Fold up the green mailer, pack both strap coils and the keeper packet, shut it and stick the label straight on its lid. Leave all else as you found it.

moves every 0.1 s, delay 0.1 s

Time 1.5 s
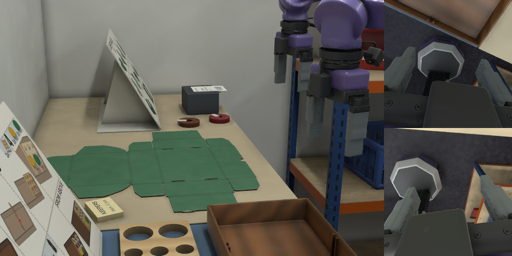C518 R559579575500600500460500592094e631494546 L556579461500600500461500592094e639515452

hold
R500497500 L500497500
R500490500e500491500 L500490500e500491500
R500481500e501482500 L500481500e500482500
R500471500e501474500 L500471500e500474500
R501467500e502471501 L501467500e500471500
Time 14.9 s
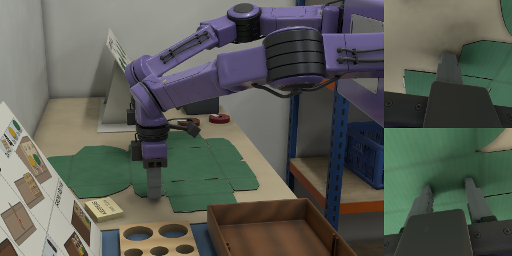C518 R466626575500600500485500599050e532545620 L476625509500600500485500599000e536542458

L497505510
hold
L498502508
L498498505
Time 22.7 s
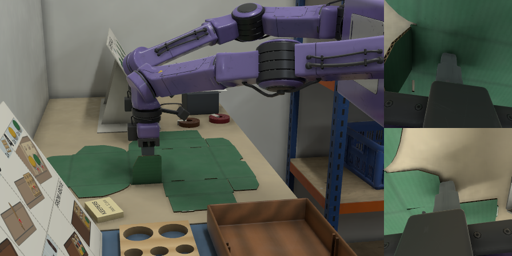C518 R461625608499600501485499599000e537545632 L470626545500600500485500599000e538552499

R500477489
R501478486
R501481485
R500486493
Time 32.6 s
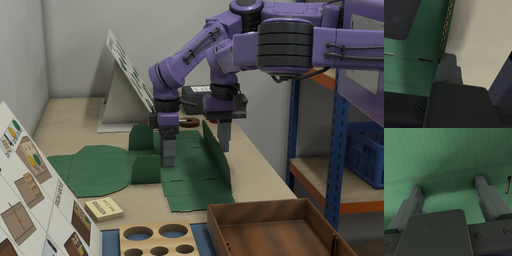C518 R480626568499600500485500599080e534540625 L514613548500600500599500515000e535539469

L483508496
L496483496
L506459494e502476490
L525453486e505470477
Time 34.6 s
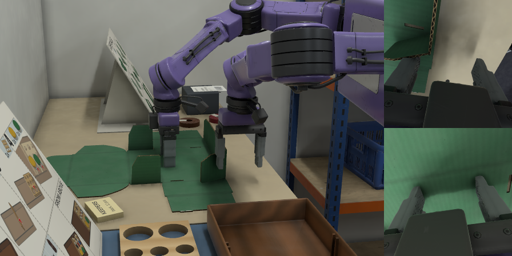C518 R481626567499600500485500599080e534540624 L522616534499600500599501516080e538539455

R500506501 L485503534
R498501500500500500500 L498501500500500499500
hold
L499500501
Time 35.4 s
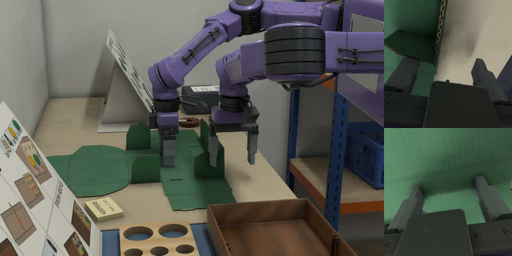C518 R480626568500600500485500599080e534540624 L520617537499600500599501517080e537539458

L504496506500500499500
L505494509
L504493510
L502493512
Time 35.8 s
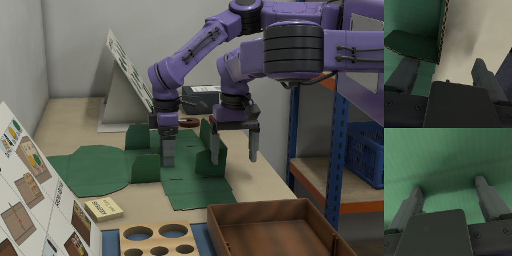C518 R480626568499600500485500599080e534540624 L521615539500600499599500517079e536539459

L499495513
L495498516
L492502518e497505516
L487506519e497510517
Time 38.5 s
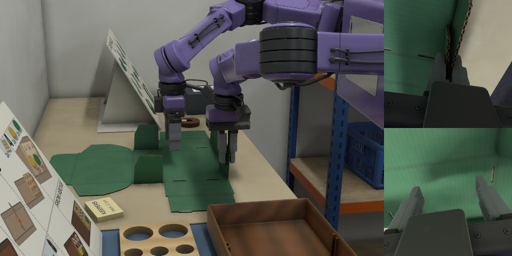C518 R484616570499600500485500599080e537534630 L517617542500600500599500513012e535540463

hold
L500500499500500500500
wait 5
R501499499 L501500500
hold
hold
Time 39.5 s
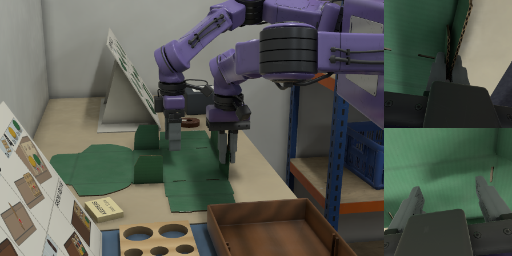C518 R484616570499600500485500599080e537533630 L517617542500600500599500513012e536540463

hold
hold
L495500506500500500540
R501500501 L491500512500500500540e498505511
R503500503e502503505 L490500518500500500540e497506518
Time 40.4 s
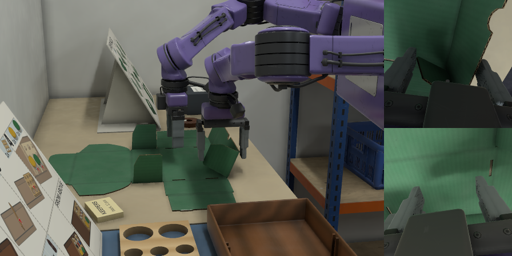C518 R486613573499600500479500598080e538533632 L514617551500600503599500513094e535542469

R539461550500457499500e543495555 L500507562522502503476e501528518
R548475556500455499500e551505559 L507512552517501502500e501526516
R553486557501455499500e556512557 L514516537510501501466
R552494549501457499500 L516518521
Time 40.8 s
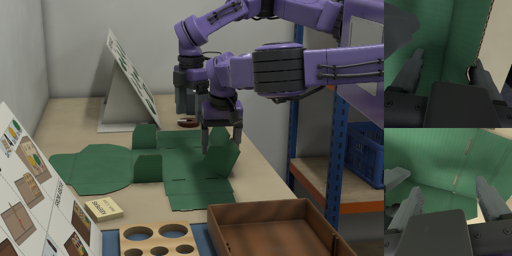C518 R497602588499600499439500579080e550531648 L515620568498597523599500510057e534549475

R549498539501459499500 L513517509502500501490
R545501531501461499500 L508514503
R542502528501462499500 L503511500501500500496
R541505527501463499500 L498507500
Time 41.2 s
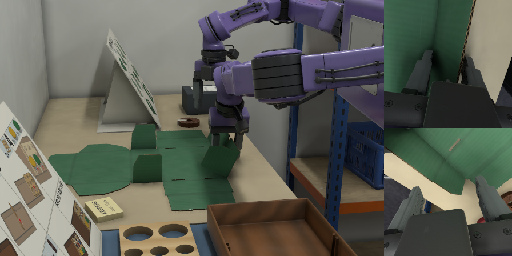C518 R512601601499600500411500545080e566535662 L518625572497597525599500510042e535553477

R539509526500463499500 L494506500500500499482
R532520522500463499500 L489505499
R523531516500465499500 L488505499500500499475
R513540510501474500500 L488505499
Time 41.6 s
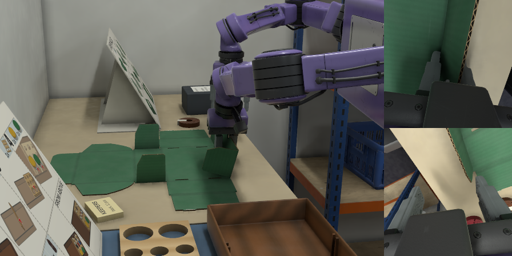C518 R524604608500600499400500507080e580540669 L517625571497597525599501510012e535553478

R505543505
R496533499
R488521493499498500500
R481510484496500499500
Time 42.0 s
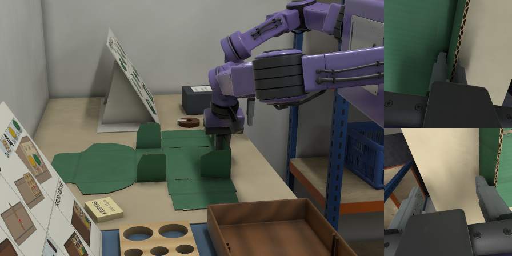C518 R526616610500600500401500490080e582543670 L515625571497597525599500510007e535553478

R477504477492500499500
R476500471490500499500e474500490
R478497466488500499500e477500490
R484493463488500499500
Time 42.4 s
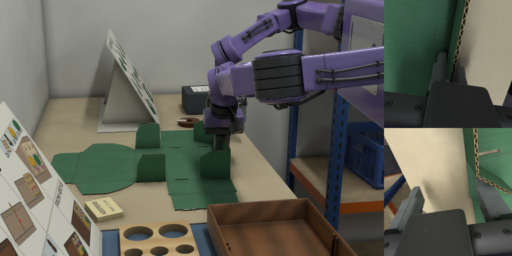C518 R519618603501600493401500490080e575542667 L515625571498597526599500511007e535553478

R490490462487500499500
R492493461487500499500
R491498463488500499500
R488504471491500499500
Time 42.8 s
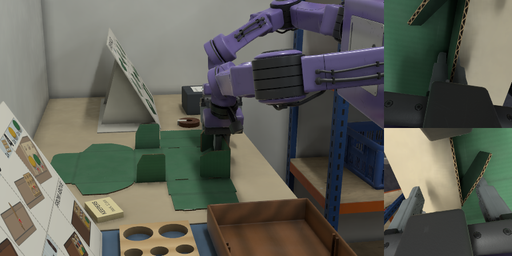C518 R516615592502598480400500490080e569541664 L515625571497597526599500511007e535553478

R488508481495499500460
R490507490497499500500
R493505496499500500460
R495502499499500500467
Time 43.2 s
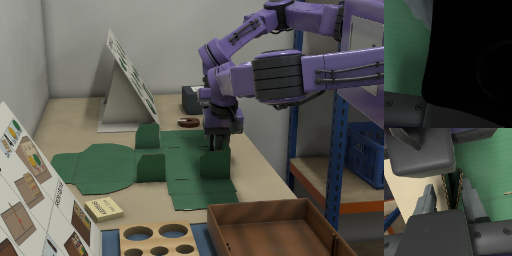C518 R513617585503597475401500489026e563542661 L515625571497597526599500511007e535553478

hold
R498501500
hold
hold
R490492506500500500540
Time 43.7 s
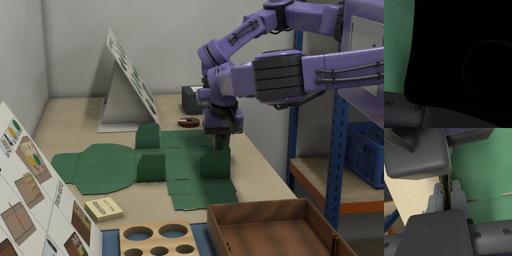C518 R512617585503597474401500490013e563542661 L515625571497597526599500511007e535553478

R481481511501500500540
R473462513503500500540
R466448511506499501539e489482491
R452452509508499501500e476482481
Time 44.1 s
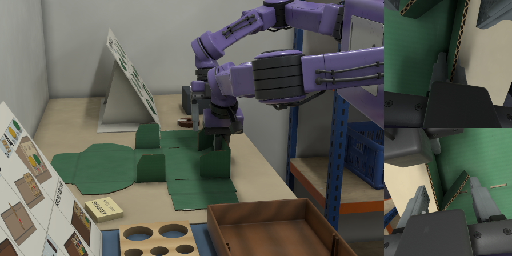C518 R507610588502597476401500490079e562540661 L515625571497597526599500511007e535553478

R436466507509499501500 Le501506499
R423482506509500501500
R417494505510500501500
R420508505510500501500
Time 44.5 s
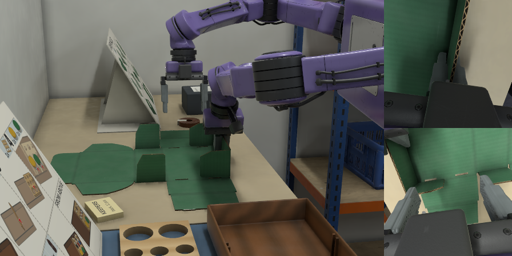C518 R488600590502599485401500489092e553535653 L515625571497597526599500511007e535554478

R429524505510499502500
R451547504510499502500e468523456
R473563503510500502500
R490558501507500502500
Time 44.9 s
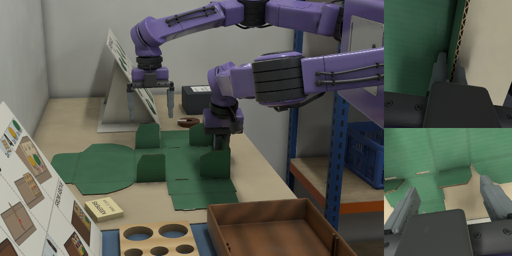C518 R468607591502600495401501488092e540536636 L515625571497597526599500511007e535554478

R499542501
R505523502
R510510502
R513499502
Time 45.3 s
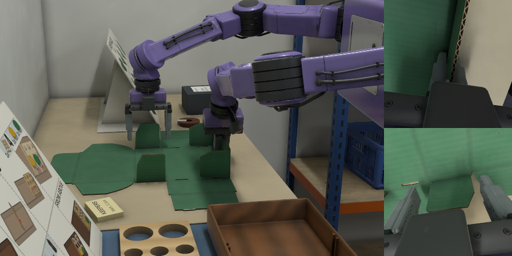C518 R468619592500600500401500488092e537542632 L515625571497597526599500511007e535554478

R514490503
R516484503
R519481502
R524480503
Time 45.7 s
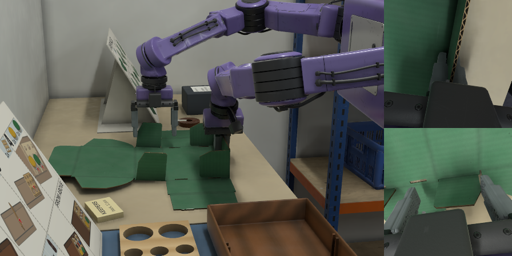C518 R472616592499600500401499488094e539540636 L515625572498597526600500510007e535554478

R529481504e516490522
R534484505
R537489505500500498494
R538495505
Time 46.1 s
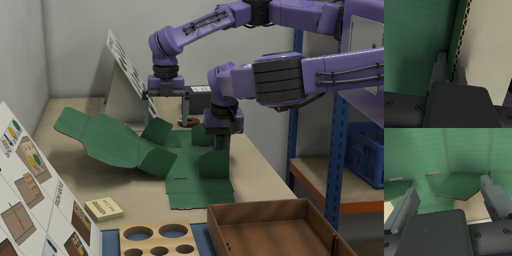C518 R480609593497600500401497488094e544536643 L515625572498597526600499509007e535554478

R538501505500500497487
R532506504
R526510504
R517509503
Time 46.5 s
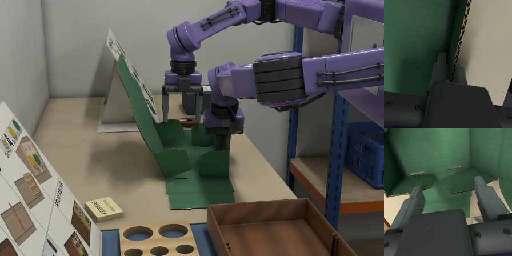C518 R490607594497600499401497488077e550534650 L515625572498597526600500509007e535554478

R509508502
hold
hold
hold
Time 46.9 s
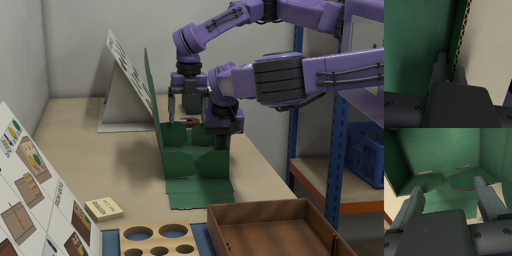C518 R494608595498600499401498488076e552534652 L515625572498597526600500509007e535554478

R504507503
R507508504500500498491 L496505499500498500519
R507508505e504505504
R504508504500500498487e501507502 L496501499
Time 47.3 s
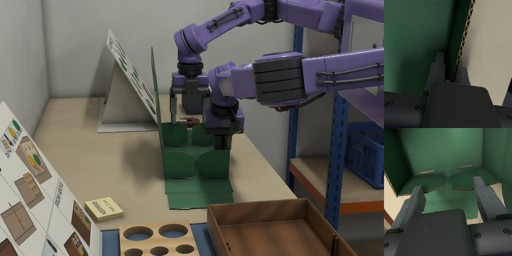C518 R495609595498600499401498488067e553534653 L516625571498597526600500509026e535554478

L496479497
L496454493e498474488
L497432486e497462480
L497427476500499500500e500461473
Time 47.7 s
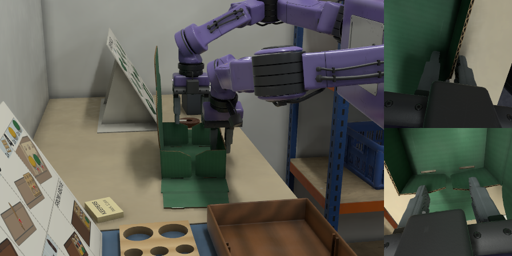C518 R495609595499600499401499488062e554535653 L514618570497597526599500510026e534551476

L492444456498489498500e504464459
L489464438497478496474e509469448
L485483424495465494500e514474441
L484494417494457493500e518478441
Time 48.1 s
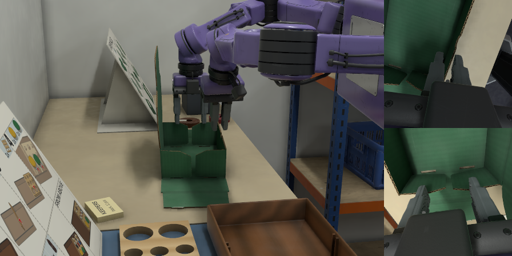C518 R495609595499600499401499488062e554535653 L512601557496597524597499523000e535540465

L484499414494453493500e521479446
L484501414493451492500e524481448
L484502414493450492500e526483452
L484504414493450492500e527487456
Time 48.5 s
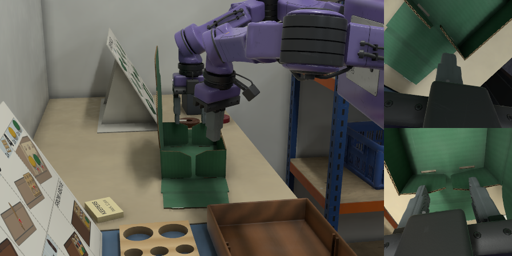C518 R495609595499600499401499488062e554535653 L508600531493599516575495566000e541533447

L486514417493450492500e525493462
L489528423494450492500e522500468
L493547434493449492500e514509478
L497560447494452493500
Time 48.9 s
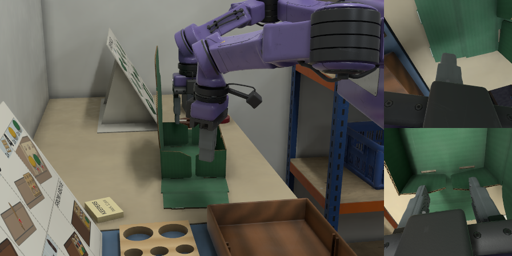C518 R495609595499600499401499488062e554535653 L504605506495600506530496595000e549531435

L500561465495465495500
L501552481497480497500
L500534493
hold
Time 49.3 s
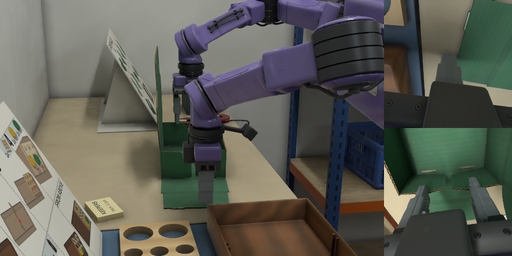C518 R495609595499600500401499488062e554535653 L503622495500600500494500600000e550535432

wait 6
L499500501
hold
hold
R500508501 L490501501
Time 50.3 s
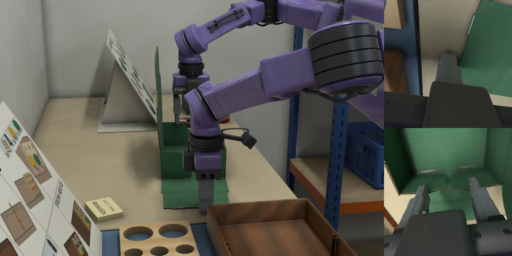C518 R495609595499600499401499488062e554535653 L503625495500600500493500600000e549537433

L484502501e495505506
R500509501 L484505503e492507510
L489508505e493508509
L494508508e494505508
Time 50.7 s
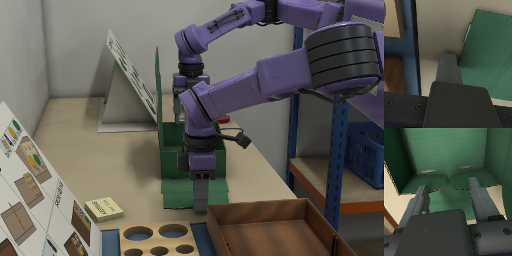C518 R495609595499600500401499488061e554535653 L500626495500600500493500600000e548538434

L497505511e495503507
hold
L498501507
L498497505
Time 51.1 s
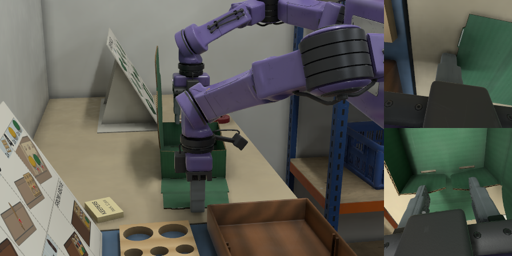C518 R495609595499600500401499488061e553536653 L499627497500600500493500600000e547539437

L498492505
L498485507
L498479509
L499475512
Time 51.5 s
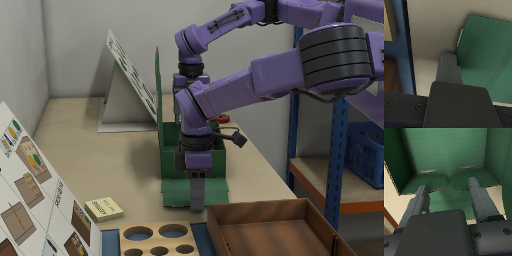C518 R495609595499600500401499488061e554535653 L499625497500600499493501600000e546538437

L499475514e499489504
L499475517e498489506
L499477520e496491509
L498479523e495491511
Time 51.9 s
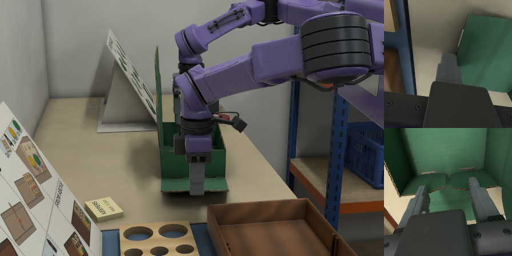C518 R495609595499600500401499488061e554536653 L499617500500600499493501600000e546534438

L498483524e494492513
L498489519e495495510
L498495511e498498504
R500508501 L499501496e502501496
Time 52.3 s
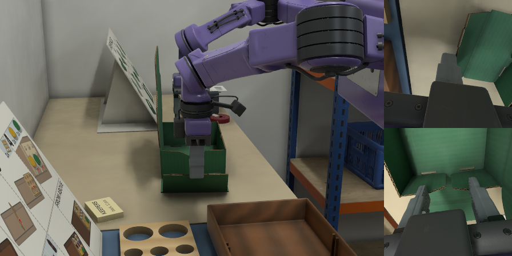C518 R495609595499600500401499488061e554536653 L499611506500600500493500600000e545531441

R500506501 L499507482e507504487
L500516472e510509481
L500526469e511514479
L501536475e506519486
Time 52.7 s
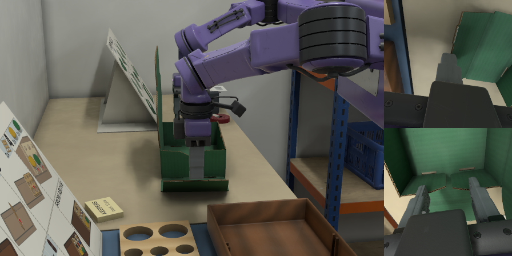C518 R495609595499600499401499488061e554535653 L499612502500600500493500600000e546531439

L500539483e502518493
L500531491e500515497
hold
hold
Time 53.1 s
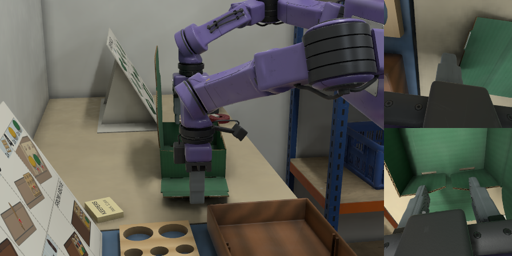C518 R495609595499600500401499488062e554536653 L499623496500600500493500600000e548537435

hold
hold
L499501501
L499501502
L499502505500502500500
